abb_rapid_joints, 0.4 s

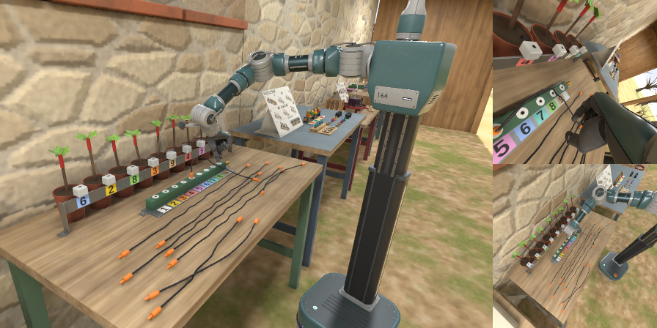R joints 78 67 -112 68 -92 96 -34, 375 -523 124, -13 19 -97, -84 -53 1, 10, tips 15 29 124, 15 65 125, 7 43 74, -10 41 66, -21 39 59. Torso joints 827. Base. Camera 1140 343 558, -68 -63 -37, -70 72 6
MoveAbsJ [77.6,66.6,-111.6,68.5,-91.7,96.2,-33.8], vmax, fine, tool0;
g_MoveTo 10.1;
Set_thumb [15.0,28.9,124.5];
Set_index [15.3,65.1,125.1];
Set_middle [6.7,43.0,74.2];
Set_ring [-10.1,40.6,65.7];
Set_little [-21.4,39.3,59.4];
Set_torso [827.0];
Set_base [0.0,0.0,0.0];

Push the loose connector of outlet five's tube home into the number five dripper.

MoveAbsJ [72.8,75.6,-114.1,77.9,-75.8,97.5,-35.5], vmax, fine, tool0;
g_MoveTo 9.9;
Set_thumb [15.1,28.2,124.2];
Set_index [15.2,64.5,125.2];
Set_middle [6.6,43.1,74.4];
Set_ring [-10.2,40.4,65.7];
Set_little [-20.7,38.8,59.8];
Set_base [0.1,0.0,0.0];
